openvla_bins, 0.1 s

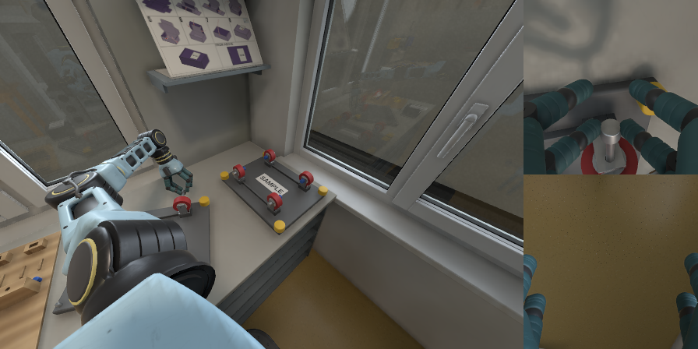R 328 675 278, 0 75 66, 57 -54 62, 112, tips 19 -66 131, 19 66 131, -19 66 131, -19 -66 131. L -325 58 732, 30 82 49, 94 -35 1, 27, tips 19 22 131, 19 -22 131, -19 -15 130, -19 15 130. Base. Head 44 41. Camera 1266, 0 -76 -65

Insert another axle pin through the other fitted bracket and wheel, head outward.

128 128 128 128 128 128 255 128 128 128 128 128 128 128 128 128 128 128 128 129 131 124 128 128 128 62 128 128 128 128 128 128 128 128 128 128 128 128 128 128 128 128 128
